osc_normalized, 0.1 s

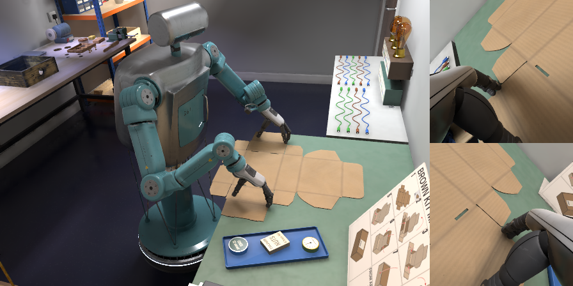R 514 -236 784, -13 -2 -99, 97 18 -13, 96, tips 15 -12 123, 21 106 124, 4 107 126. L 444 156 783, -12 -3 -99, -98 -17 13, 96, tips 15 12 123, 21 -106 124, 5 -106 125. Base. Camera 897 -1081 1582, -44 73 -52, 88 47 -8

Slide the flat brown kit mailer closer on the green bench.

[-0.046, -0.008, 0.000, 0.000, 0.000, 0.000, -1.00, 0.000, 0.000, 0.000, 0.000, 0.000, 0.000, 0.000, 0.000, 0.000, -0.045, -0.007, -0.001, 0.000, 0.000, 0.000, -1.00, 0.000, 0.000, 0.000, 0.000, 0.000, 0.000, 0.000, 0.000, 0.000, 0.000, 0.000, 0.000]
